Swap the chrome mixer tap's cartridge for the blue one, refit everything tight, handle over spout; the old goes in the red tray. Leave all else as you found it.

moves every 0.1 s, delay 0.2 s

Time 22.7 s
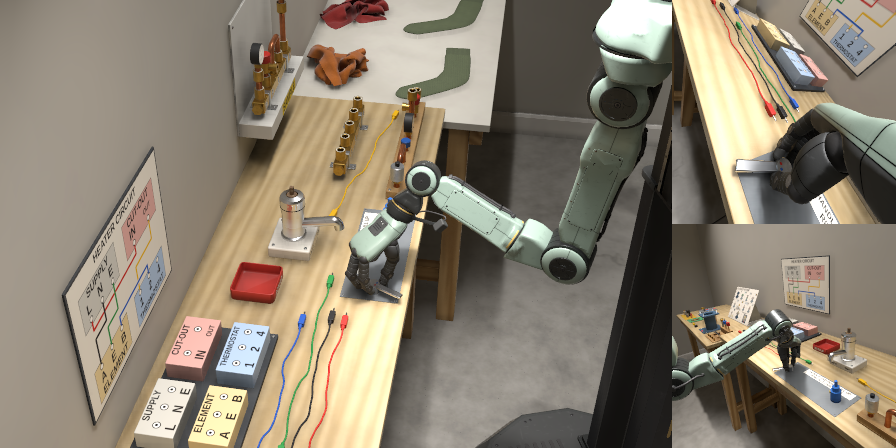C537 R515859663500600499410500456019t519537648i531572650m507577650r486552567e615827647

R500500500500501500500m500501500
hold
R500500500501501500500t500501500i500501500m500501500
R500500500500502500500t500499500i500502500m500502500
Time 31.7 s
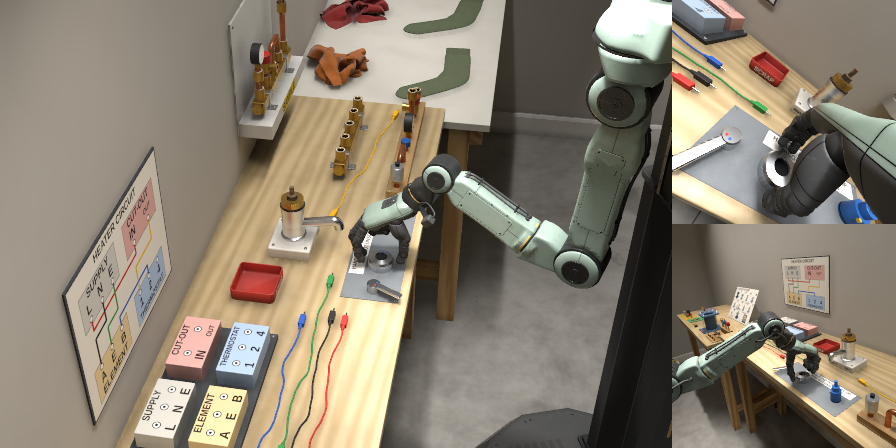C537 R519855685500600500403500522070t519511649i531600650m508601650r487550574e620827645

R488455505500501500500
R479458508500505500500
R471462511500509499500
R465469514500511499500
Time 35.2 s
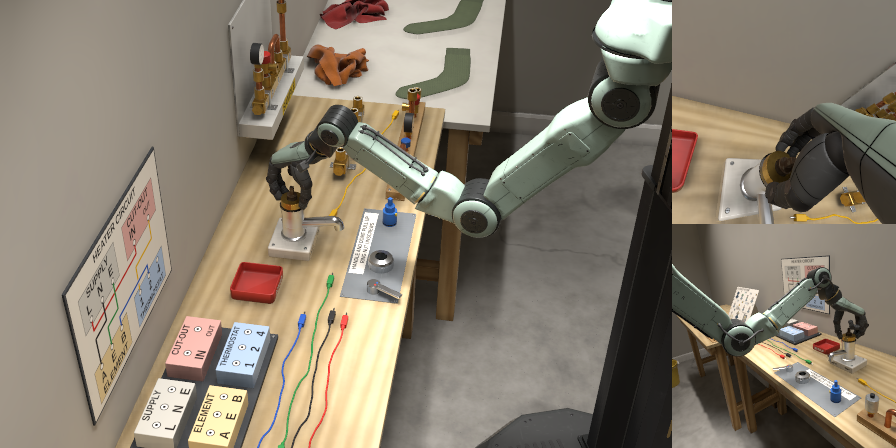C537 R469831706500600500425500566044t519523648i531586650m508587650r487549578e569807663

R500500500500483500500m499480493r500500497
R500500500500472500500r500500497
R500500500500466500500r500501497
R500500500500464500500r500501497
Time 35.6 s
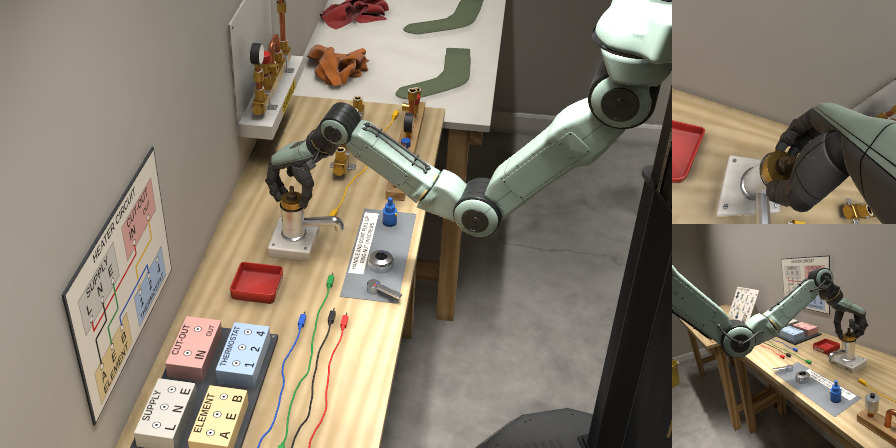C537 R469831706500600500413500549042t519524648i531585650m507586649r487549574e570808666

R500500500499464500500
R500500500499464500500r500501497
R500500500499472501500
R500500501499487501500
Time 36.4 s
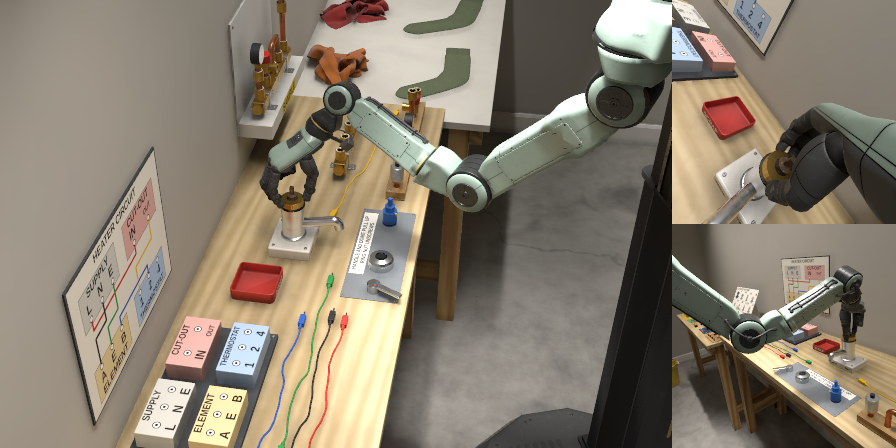C537 R469830706500600500403500478042t520524648i531585650m507585649r487551568e567801677

R494500499t501522495i499489497m500490497
R489500497t499500500i500499500m500499500
R488500497t500501500i500502500m500502500
R489500499t500503500
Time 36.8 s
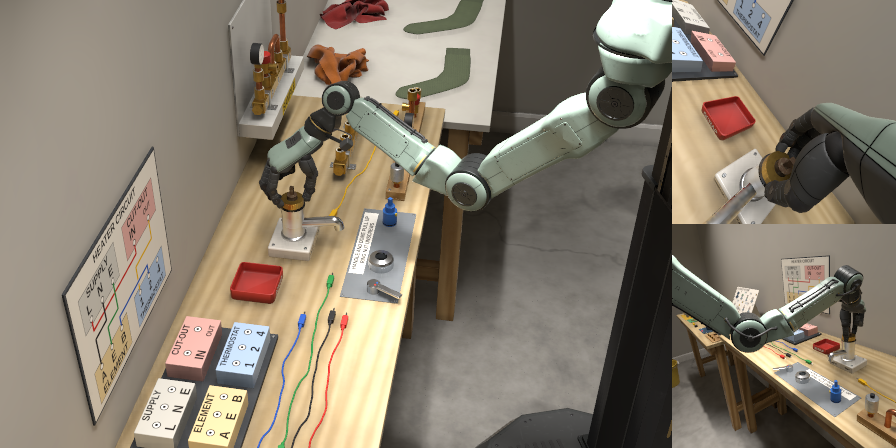C537 R468831706500600500403500478045t521519649i531583649m507583649r487551567e566800677

R488501506500501500500i500504500m500504500
R484501512500502500500t499509499
R480500512500503501500t498510499i500505500m500505500r500500501
R477500506500503501500t499511499i500508500m500508500r500498506
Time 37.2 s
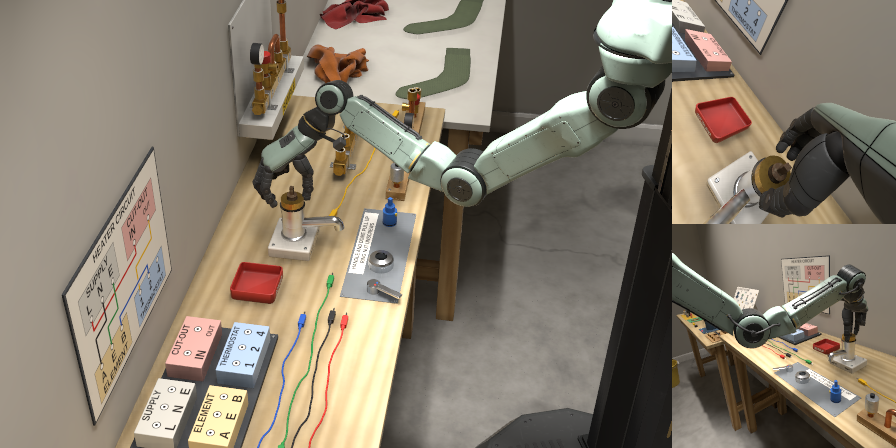C537 R465830707501600500402501479059t521508649i531587650m507587649r487551567e564798677

R477499496500503501500t503509500i500511501m501511501r500497509
R480499487t505505500i500511500m501511500r500498509
R487499480500503500500t508503500i500507500m501507500r500499506
R493499477500504500500t512501501r500500504
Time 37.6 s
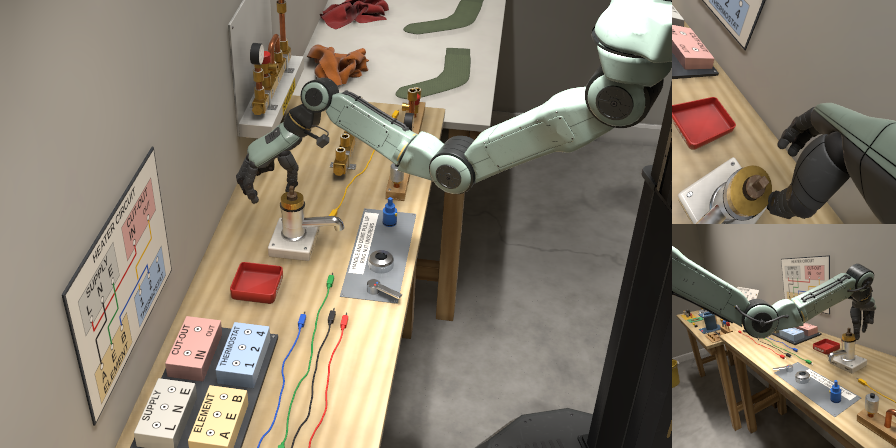C537 R455830710500600500402500482064t512513648i531597650m507597650r487549574e559792680

R502501476500504500500t514496501
R510501478500504500500t515490502
R516502486t510486501
R518502494500503500500t505484501
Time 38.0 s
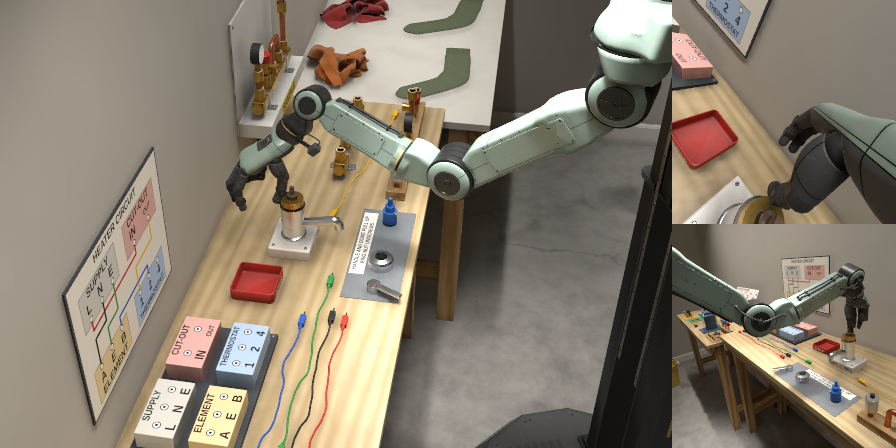C537 R453830700500600500401500486060t523523648i531602650m508602649r487548579e558795674

R517502504500504500500t500485500
R515501511t496488500
R511500516500502499500
R506500520500503499500t493496500
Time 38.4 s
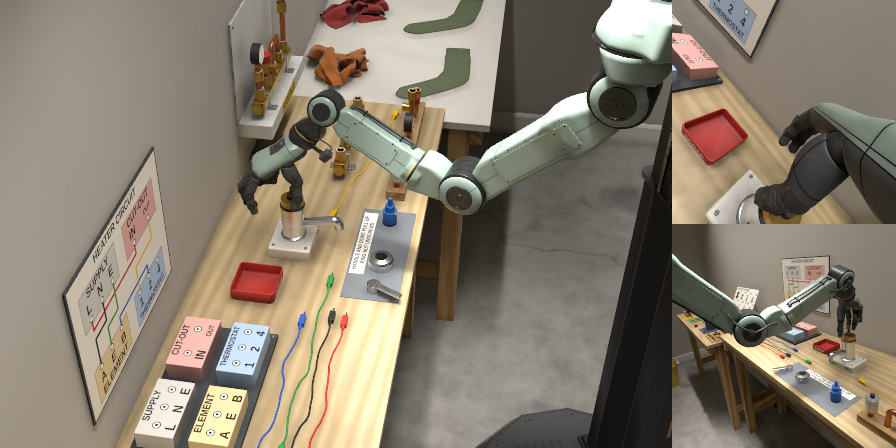C537 R460830700499600500401499490075t531507648i531602650m508602649r487549579e564800672

R499500522t491501500
R493499521500502500500t490506501
R486499517500502501500t489510501
R482500510500502501500t490514500
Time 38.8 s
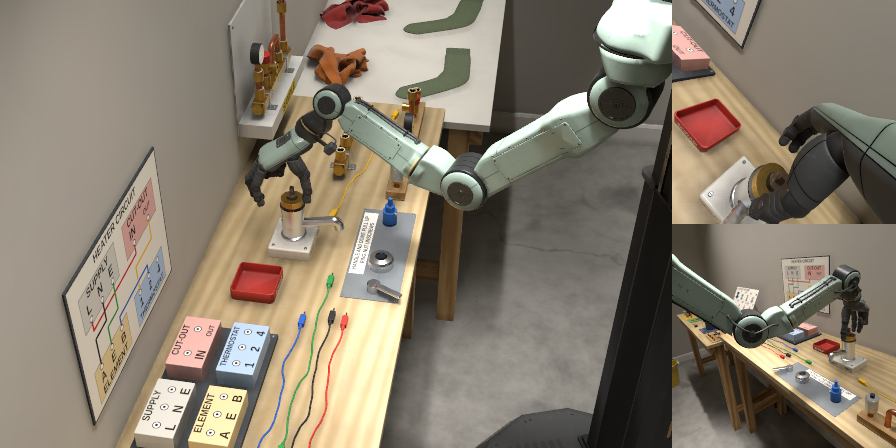C537 R462830708500600500400500493085t528497648i531602650m508602649r487549579e564799675

R481500500500503500500t495516500
R483499492t500516500
R487499484501503500500t506513501
R492499479t510509501
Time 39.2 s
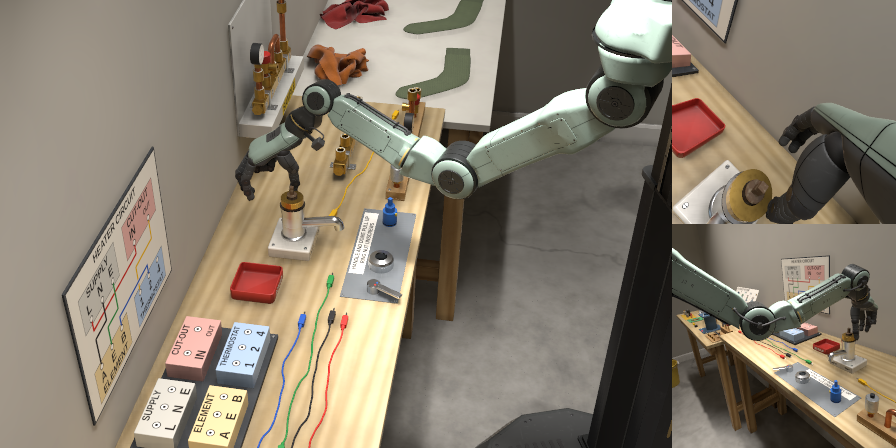C537 R455830711500600500400500497073t509509647i531602650m508602649r487549579e559793678

R499500477500503500500t512503501
R506501478499504500500t513495502
R512501484500504500500t512488502
R517502491500503500500t508485501
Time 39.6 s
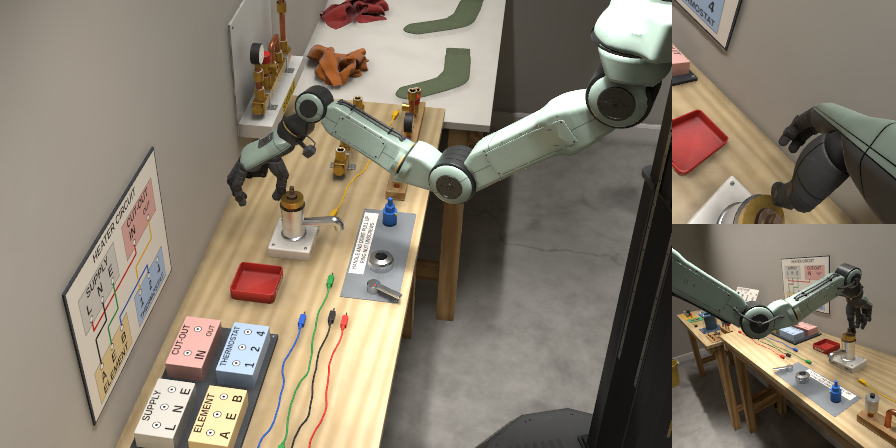C537 R452829704500600500400500500056t515526647i531602650m508602649r487549579e558794674

R518502499499503500500t503483501
R517501507500503500500t498485500
R514501515500503499500t494488500
R510501521500502499500
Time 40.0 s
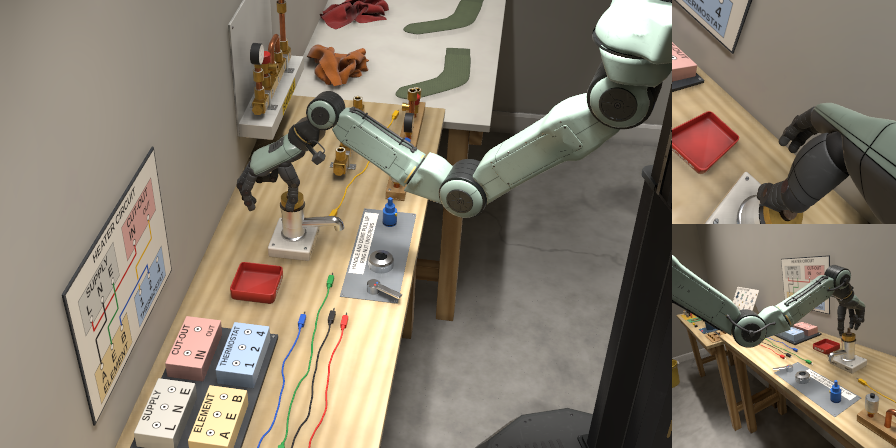C537 R460830701499600500400499505072t529511649i531602650m508602649r487549579e564801671

R503500524500502500500t491498500
R496500522500502500500t490504500
R489500518500502500500t489510500
R483499512500502500500t491513500
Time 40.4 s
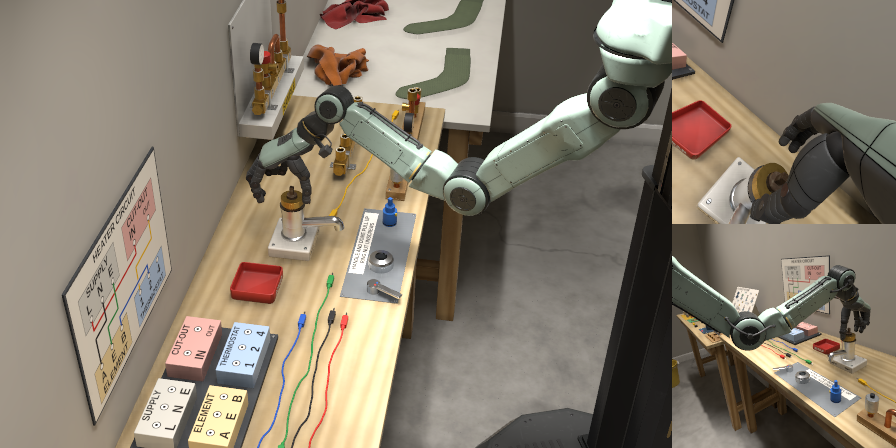C537 R462830710500600500400500509085t523497648i531602650m508602649r487549579e565800674

R481499503501502500500t496515500
R482499495501503501500t502514500
R485499486500503501500t506512501
R490500481500503500500t508507501
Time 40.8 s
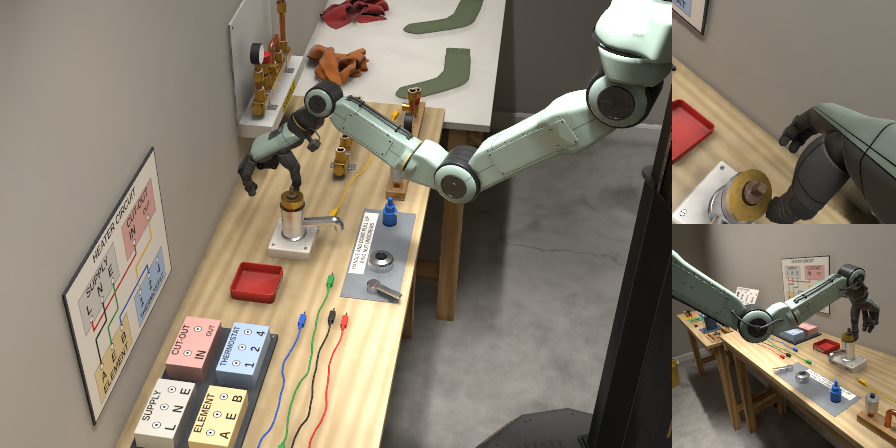C537 R456830714500600500401500511076t510507647i531602650m508602649r487549579e561796677

R496500478500503500500t513503502
R502501476500503500500t514496502
R510501481500504500500t514489502
R516502488500504500500t509485501
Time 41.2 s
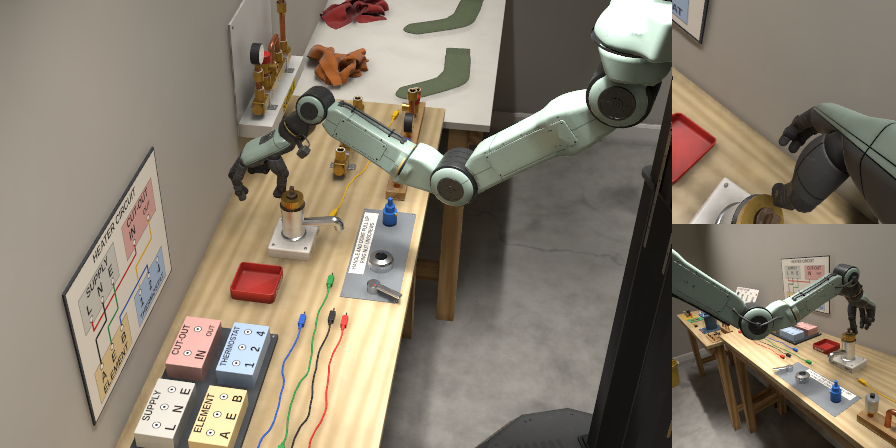C537 R452829705499600500401499515057t517525648i531602650m508602649r487549579e559796672

R518502497499503500500t504483500
R518501505499503499500t499485500
R516501514500503499500t495489500
R512501519500503500500t493493500
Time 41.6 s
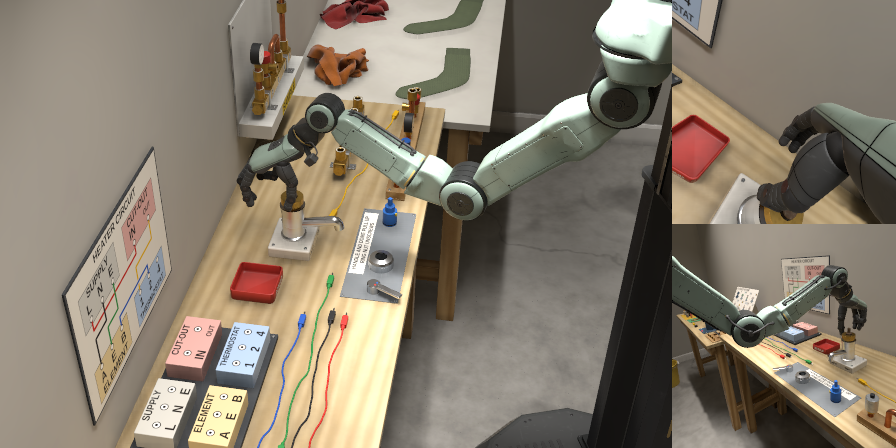C537 R459829703499600500402499519072t529511649i531602650m508602649r487549579e564802669

R506500522500502500500
R500500523500502500500t490504500
R492500520501502500500t489510500
R485500515501502500500t490514500
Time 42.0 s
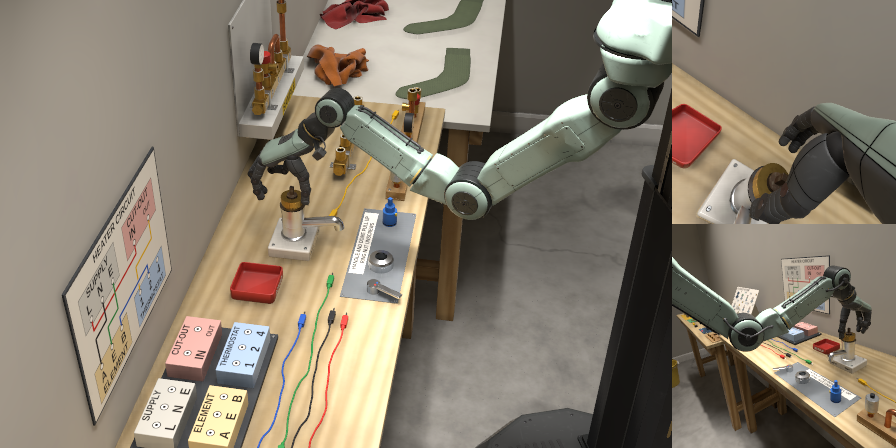C537 R463829711500600499403500524086t525497648i531602650m508602649r487549579e565802672

R481499506500502500500t496515500
R481499497500503500500t501514500
R484499489t506512501
R487499482500503501500t510508501
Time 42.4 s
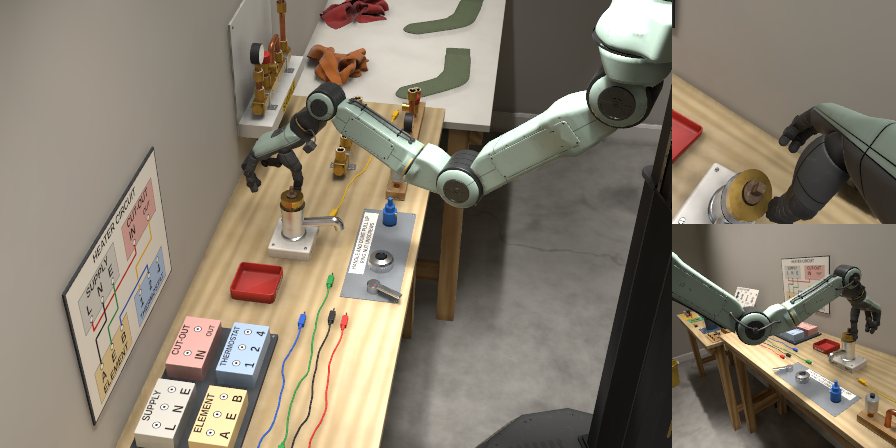C537 R457829715500600500403500526076t510507647i531602650m508602649r487549579e562798675

R493500478500504501500t513502501
R499500476500504500500t513495502
R508501481t510488502
R514501488500503500500t505487501
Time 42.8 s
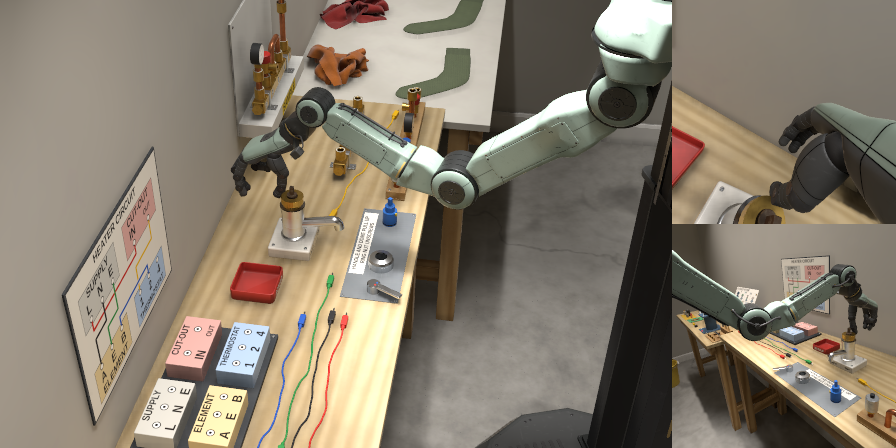C537 R452829707500600500405500530059t521524648i531602650m508602649r487549579e559797671

R517502496500503500500t500487500
R518502502500503500500t496489500
R520501509500503500500t494493500
R521500512500502499500t491497500
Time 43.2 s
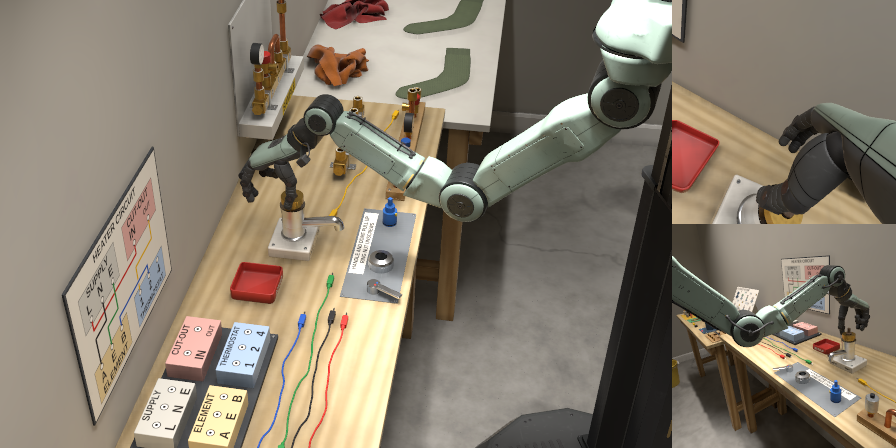C537 R459829704499600500406499534074t528508649i531602650m508602649r487549579e564802668

R520500506t491501500
R518501498t493504500
R511500496500500500500t498505500
Rt501504500
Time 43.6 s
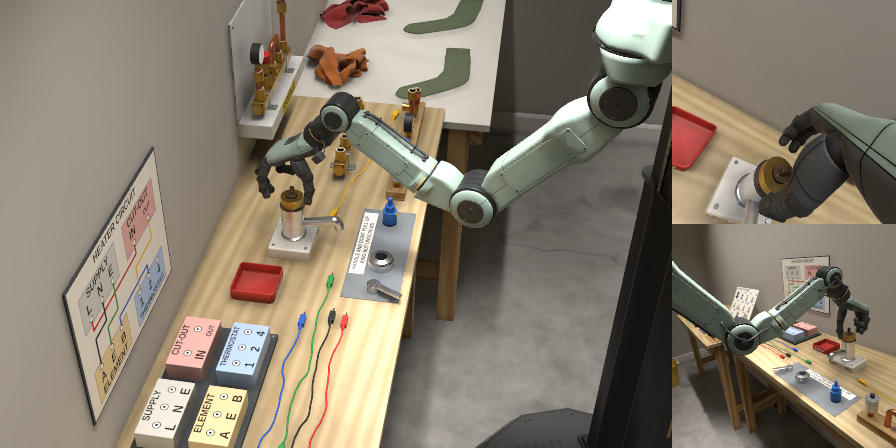C537 R467829707500600500407500536077t519505649i531602650m508602649r487549579e568805668

R500500499t502503500
hold
Ri500498500m500499500
Rt500504500i500495500m500495500
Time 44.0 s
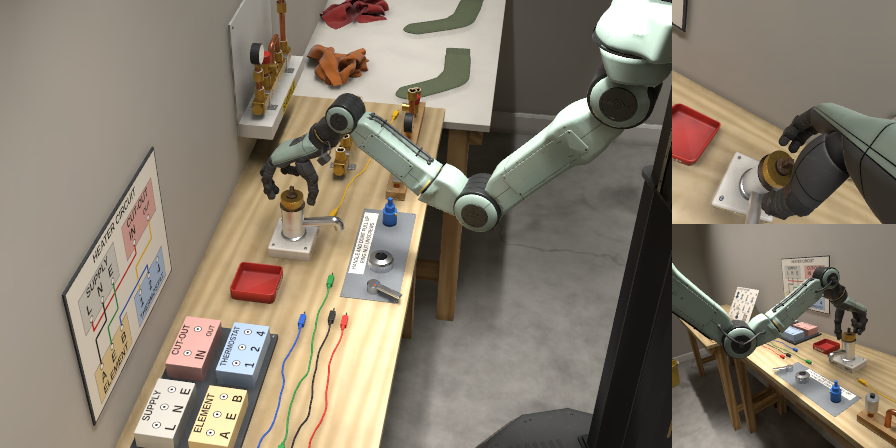C537 R469829706499600500407499536073t519510649i531602650m508602649r487549579e570807667

Rt500505500i500495500
Rt500505500i500495500m500495500
Rt500504500i500495500m500495500
Rt500504500i500495500
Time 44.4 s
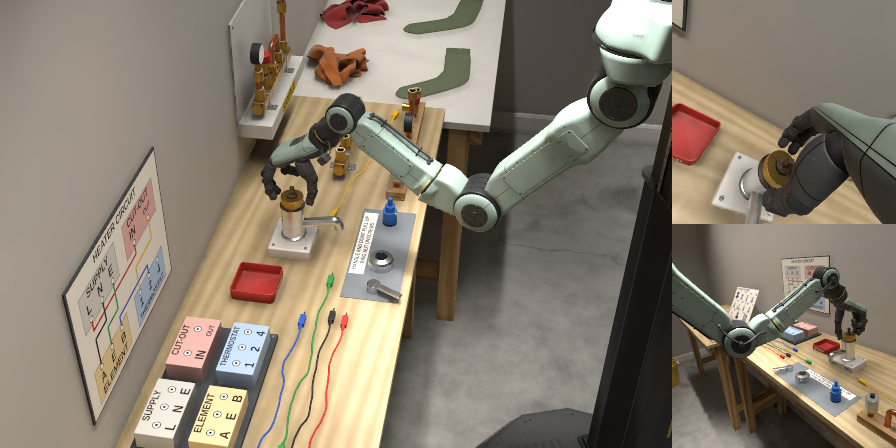C537 R469829706500600500407500536063t519514649i531596650m508597649r487549579e570807667

Rt500504500i500495500m500496500
Rt500504500i500495500m500496500
Rt500504500i500495500m500496500
Rt500504500i500495500m500496500
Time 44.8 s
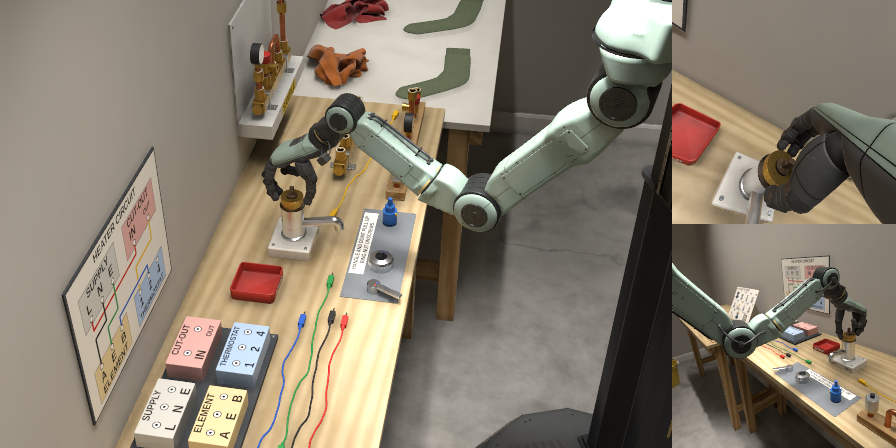C537 R469829706500600500407500536053t519519649i531590650m508591649r487549579e570807667

Rt500504500i500495500m500496500
Rt500499500i500501500m500496500
Rt500507499i500497499m500498499
Rt502523495i499489497m500491497r500500497
Rt503538490i498482496m500484495r500500496
Rt504541487i498480495m499482494
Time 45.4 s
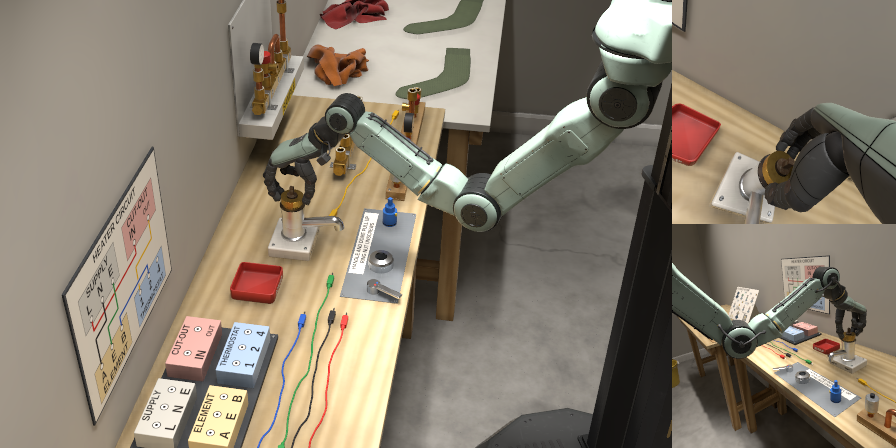C537 R469829706500600500407500536046t519522649i531586650m508588649r487549579e570807667

R500499500500499500500i497478495m499480494r500500497
R500499500500494500500t504540486i497478494r500500497
R500500500500490500500t504540487m500480493r500500497
R500500501500491500500r500501497
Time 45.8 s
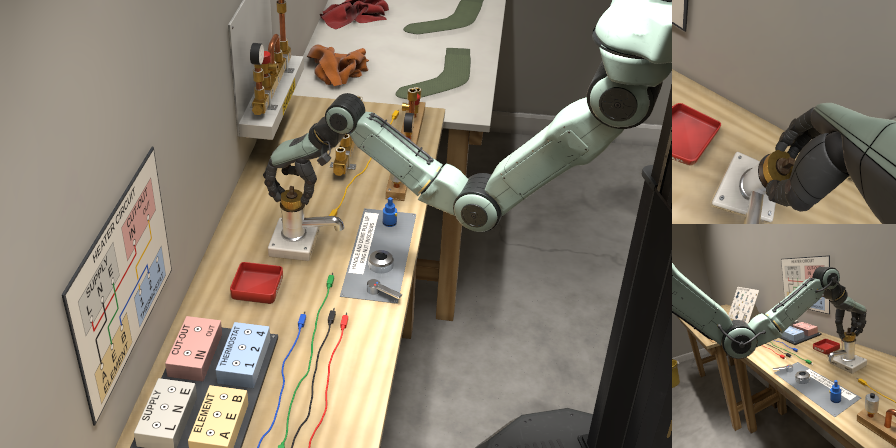C537 R469829706500600500406500534042t519525648i531585650m507587649r487549575e570807668

R500500501500493500500r500501497
R500499500500490500500
R500498500500485500500r500501497
R500497501500482500500
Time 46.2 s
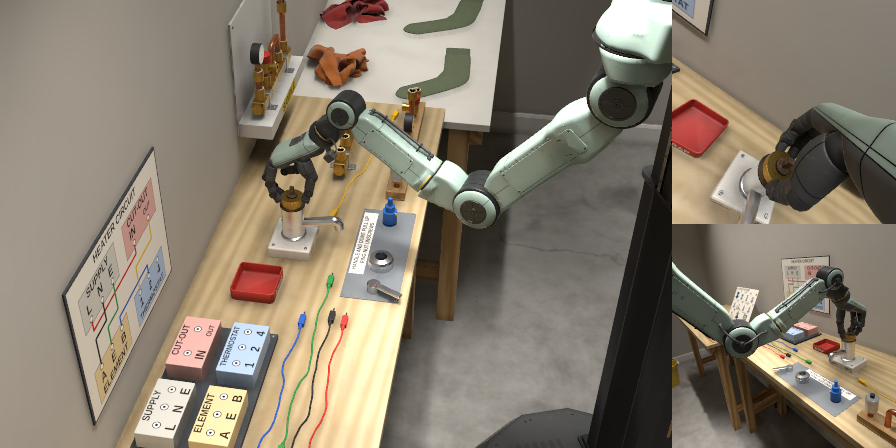C537 R469829706500600500402500520042t520525649i531585650m507587649r487550571e570806670

R500497501499483500500
R499497500499490500500r500502499
R500499500500497500500
hold
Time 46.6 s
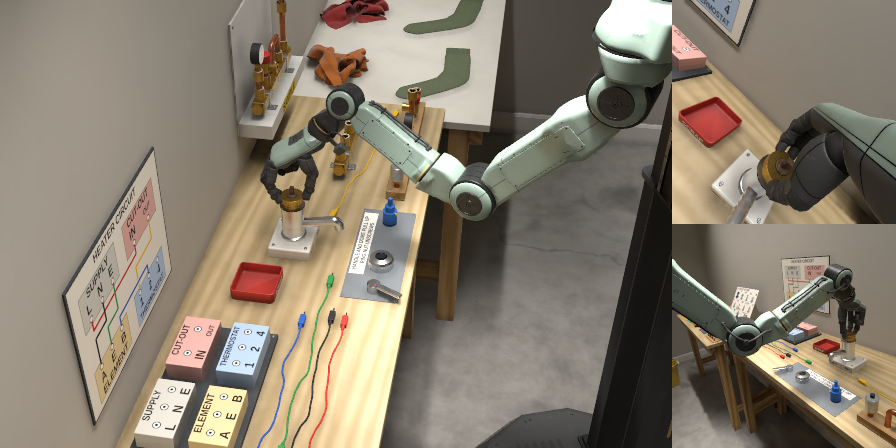C537 R469828706500600500400500496042t520525649i531585650m507587649r487550568e568803674

hold
R500491500
R501481500
R503468500
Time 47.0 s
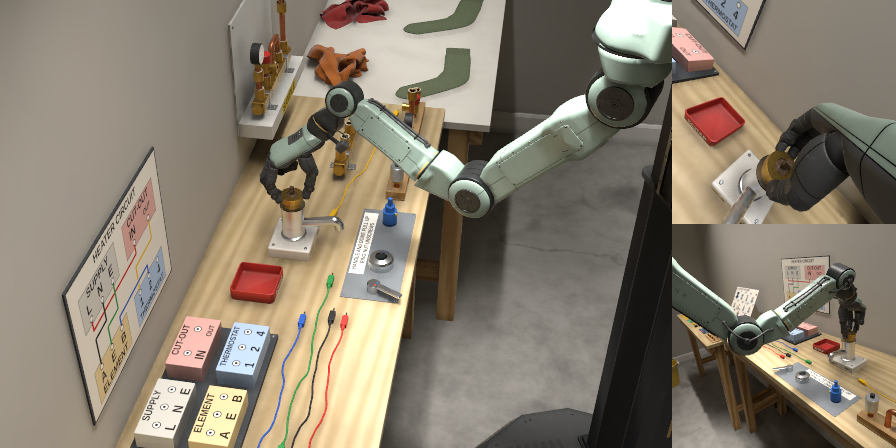C537 R469828706500600500400500495042t520525649i531585650m507587649r487552568e568803674

R508463500500501500500
R524479499500503500500
R541502498500505500500
R548514497499506499500
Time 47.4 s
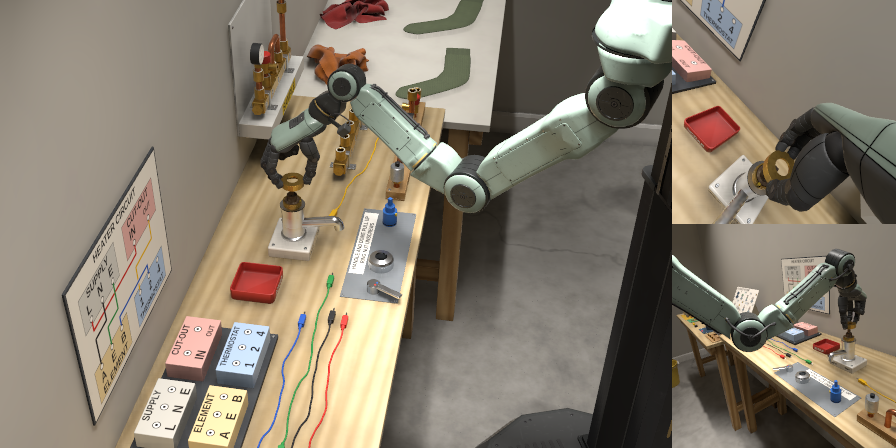C537 R472814706499600500400499496042t520525649i531585650m507587649r487552568e568802675

R549516497499506499500
R548518497500506499500
R548519498500507499500
R547520497499506499500
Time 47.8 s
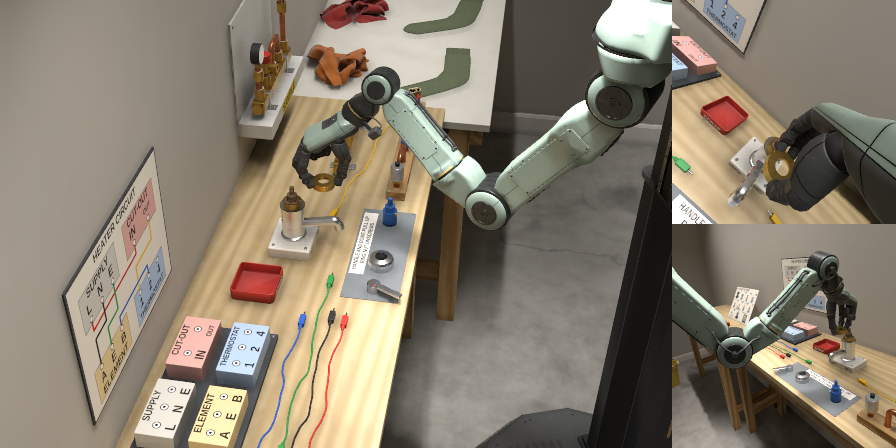C537 R492820705499600500400499505042t520525649i531585650m507587649r487552568e584814669

R546522498499506499500
R541528498500506499500
R534535498500505499500
R524542499500503499500
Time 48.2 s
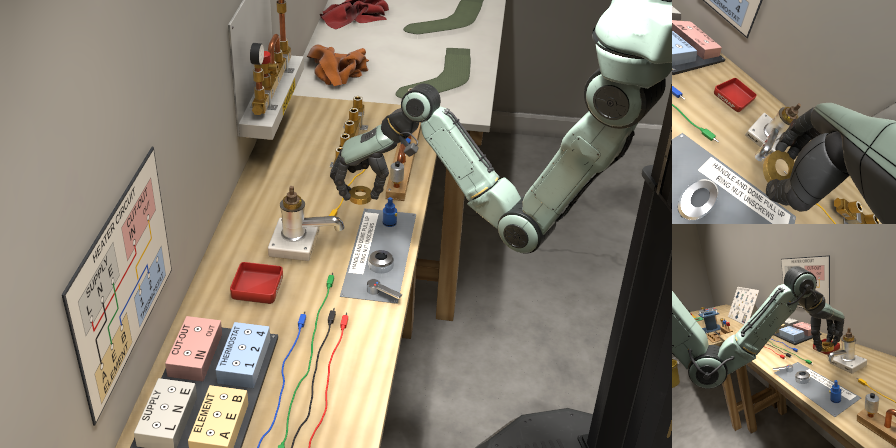C537 R513829704499600500401499515042t520525649i531585650m507587649r487552568e602823661

R516546499
R509546499
R504542499
R501531500
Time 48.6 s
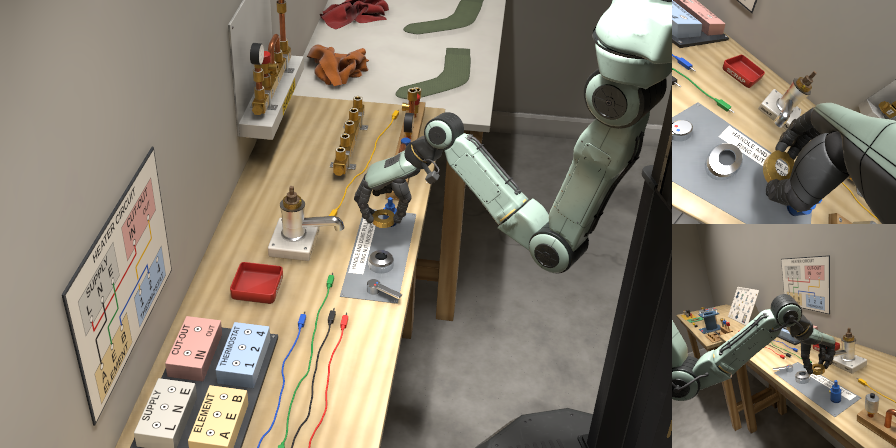C537 R522848704500600500402500519042t520525649i531585650m507586649r487552568e614826652

R500519500
R500509499
R500502499
hold
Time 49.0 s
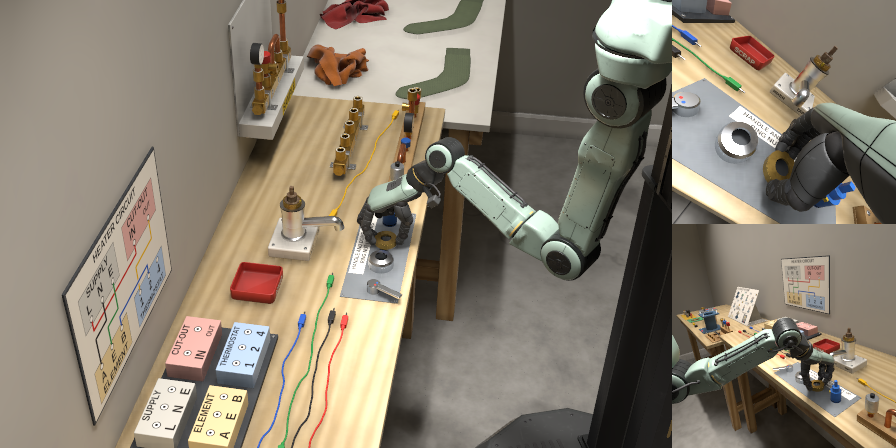C537 R523859704500600500402500519042t520525649i531585650m507587649r487552568e617827650

hold
Rt501521495i499489497m500490497
R500500500500499500500t500501500i500499500m500499500
Rt500499500i500501500m500501500
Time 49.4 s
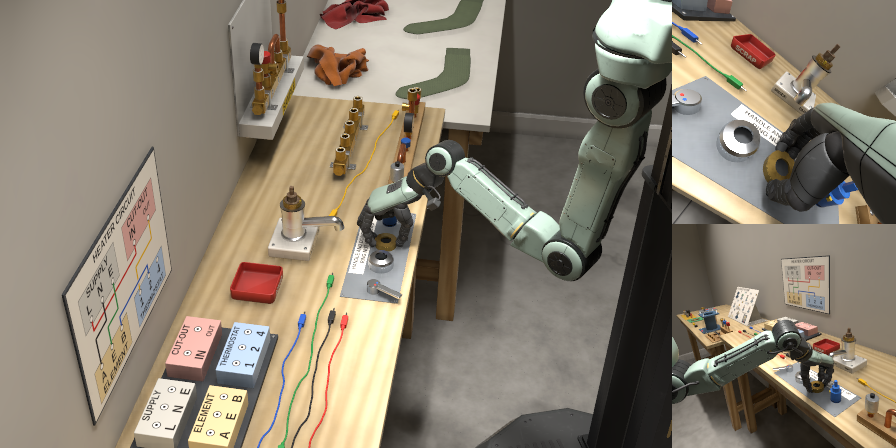C537 R523860704500600500402500519042t520524649i531585650m507587649r487552568e617827649

R500499500500499500500
Rt500501500i500501500m500501500
R500500500500499500500t500500499i500501500m500501500
R500500500500498500500t500496500i500505500m500505500r500500501
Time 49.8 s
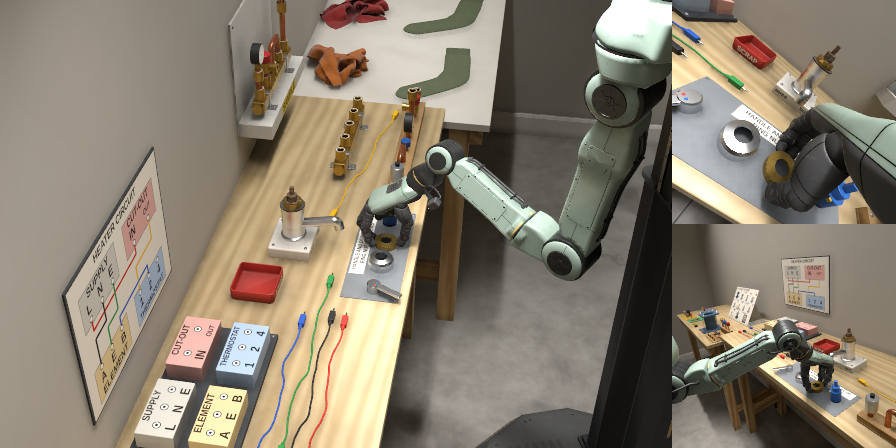C537 R523860704500600500402500517047t519522649i531587650m507588650r487552568e617827650

R500499500t500493500i499509500m500509500r500498505
R500493500t500494500i499507500r500499506
R500485500t500498500m501503500r500499506
R500472500m501499500r500499506
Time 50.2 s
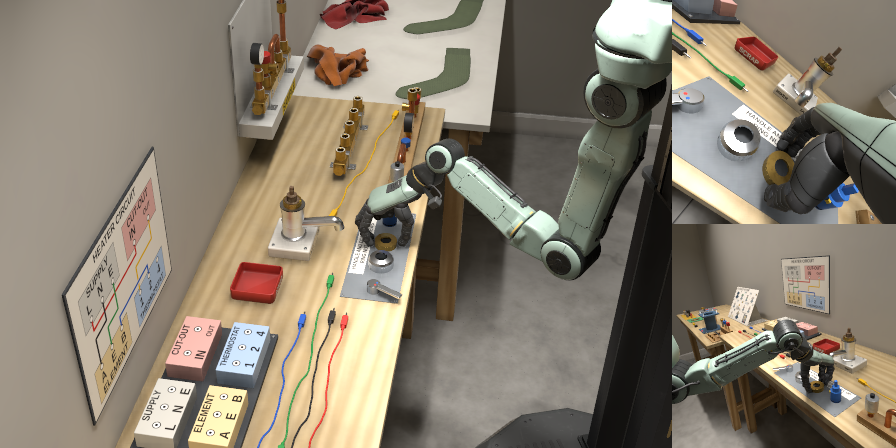C537 R523859704499600500401500516061t519516649i531595650m507597650r487551572e616826650

R498460500t500501500r500498505
R492453501t500501500r500498504
R486453501
R476457501500497499500
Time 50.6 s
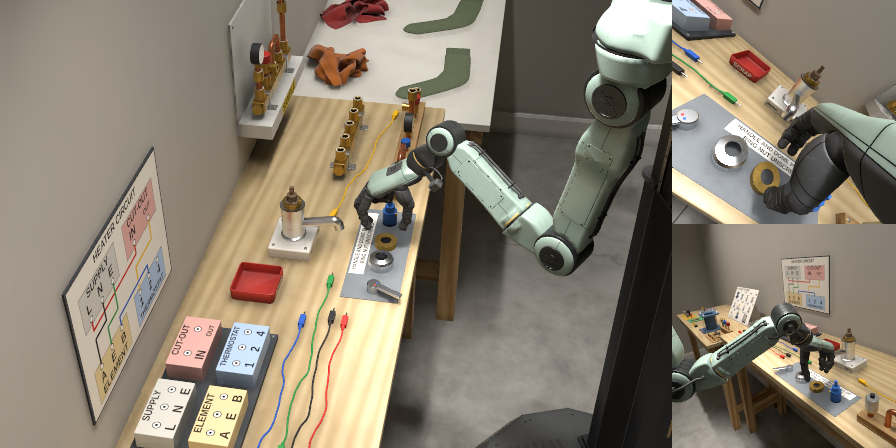C537 R521843704499600500401499516060t519516649i530595650m508596650r487549578e611825655

R467462501500495500500
R459469501499494500500
R455476502499494500500
R452480502500494500500
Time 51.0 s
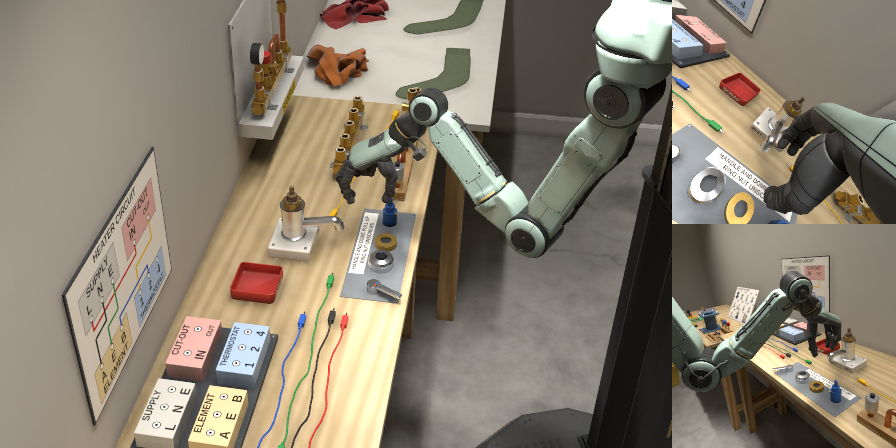C537 R508826704500600500400500509060t519517649i530595650m508596650r487548579e594819665

R452482502500494500500
R452482502500494501500
R452483502500494501500
R455489502500495501500
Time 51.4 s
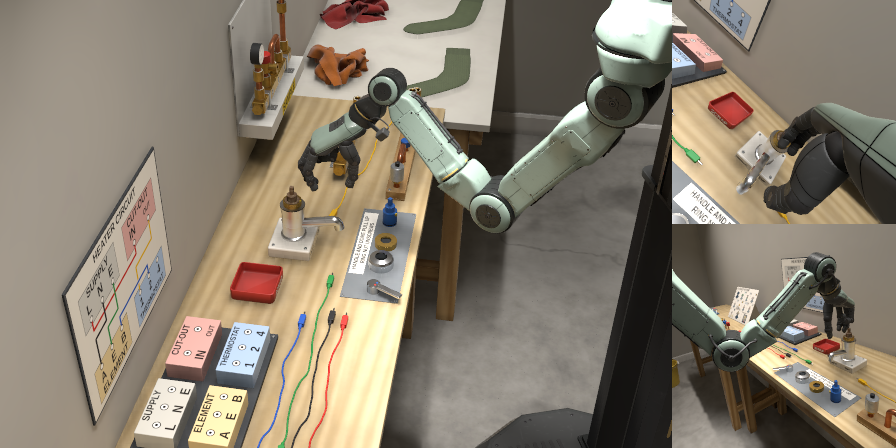C537 R486817705501600500400501500060t519517649i530595650m508596650r487548579e576809673

R460499502501495502500
R475519501501497502500
R490535500
R498533500
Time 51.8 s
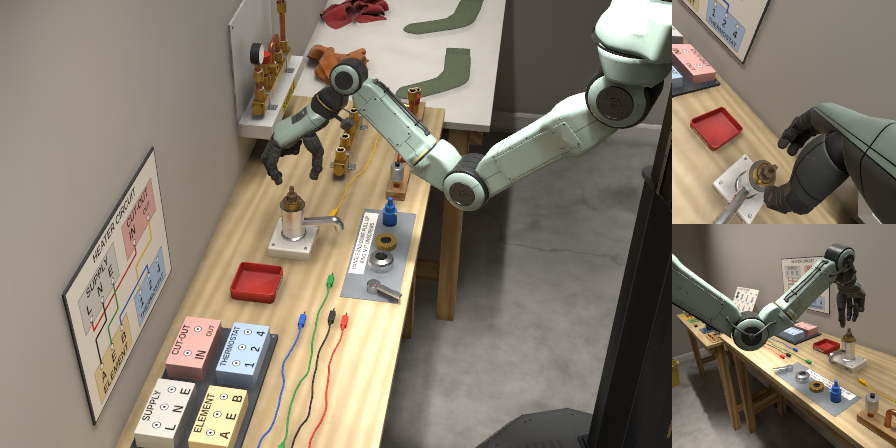C537 R469817706501600500400501493060t519517649i530595650m508596650r487548579e565800676

R501522501
R501512501
R501504500
hold
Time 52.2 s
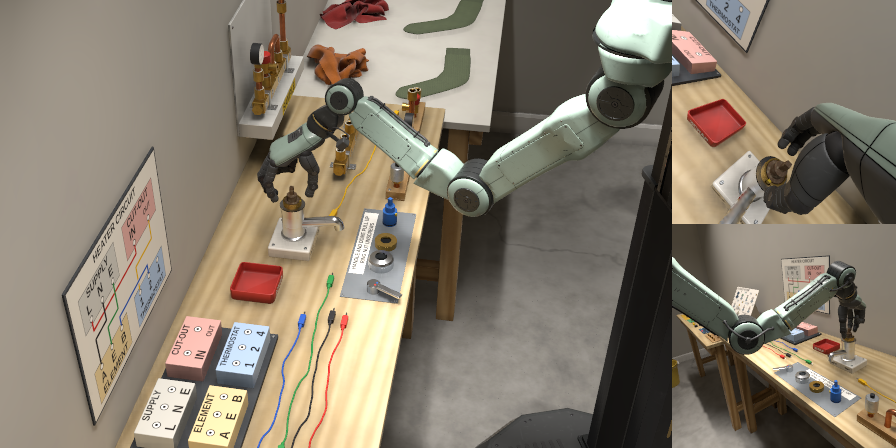C537 R469828706500600500400500493060t519517649i530595650m508596650r487548579e568803674

hold
R500500500t500502500i500498500m500498500
Rt500505500i500495500m500495500
hold
Rt500504500i500495500m500495500
